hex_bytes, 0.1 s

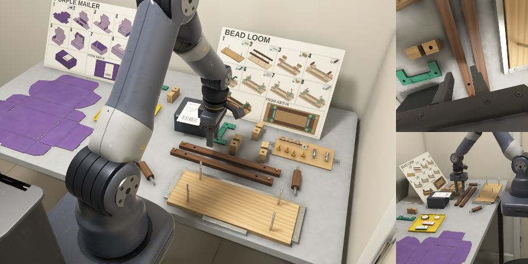R 59 720 840, 0 100 0, -38 0 -93, 34. Base. Camera 789, 1 64 77, 100 -2 0

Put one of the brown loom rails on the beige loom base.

8207FB871800800800B12800800800
